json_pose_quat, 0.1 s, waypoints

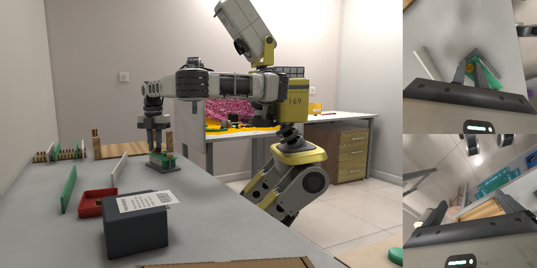R 310 -171 915, 0 0 -100, 0 100 0, 110. L 452 129 805, -1 0 -100, -94 34 1, 20. Base. Camera 284 1124 1022, 0 -99 -17, -100 1 -2
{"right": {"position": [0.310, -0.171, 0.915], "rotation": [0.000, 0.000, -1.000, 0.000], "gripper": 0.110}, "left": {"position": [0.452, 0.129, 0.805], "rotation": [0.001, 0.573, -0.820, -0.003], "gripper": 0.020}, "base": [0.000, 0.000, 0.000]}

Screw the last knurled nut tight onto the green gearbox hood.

{"left": {"position": [0.451, 0.130, 0.805], "rotation": [0.001, 0.571, -0.821, -0.003], "gripper": 0.000}, "base": [0.001, 0.000, 0.000]}
